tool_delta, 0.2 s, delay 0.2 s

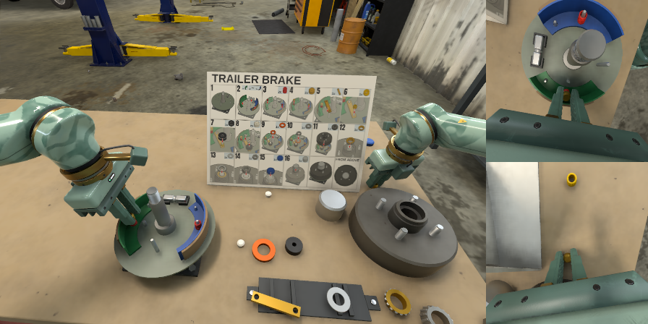R 367 464 429, -3 99 16, 98 0 19, 15. L -228 388 270, 18 98 -1, -9 1 -100, 15. Base. Head -12 42. Camera 1298, 0 67 74, 100 0 0

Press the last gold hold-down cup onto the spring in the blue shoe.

R502500493500500500492 L501500493500500500515 B500500500 E500500
